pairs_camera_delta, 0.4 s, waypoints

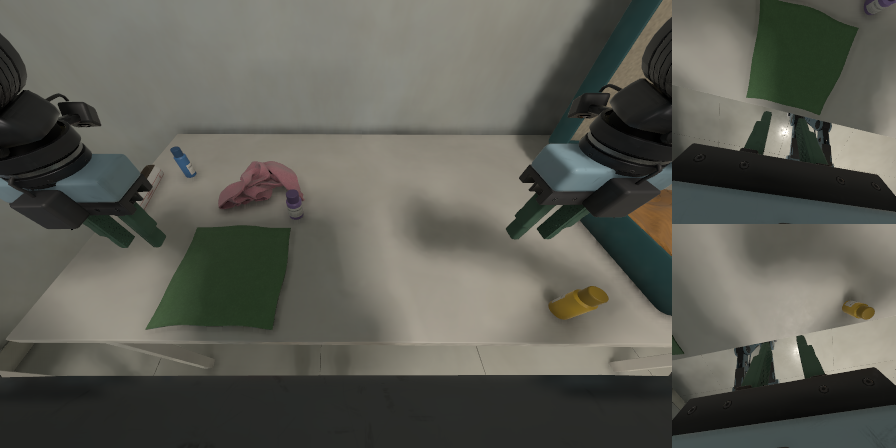R 278 7 316, 0 62 78, 100 -1 0, 35. L -276 19 314, 0 62 79, 100 -1 2, 35. Base. Head 0 52. Camera 497, 0 -62 -78

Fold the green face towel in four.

R: position x=+0 y=+0 z=+0 | L: position x=+0 y=+0 z=+0 | base forward=-3 left=+55 turn_left=+0.1 | head pan=+0.0 tilt=-0.1
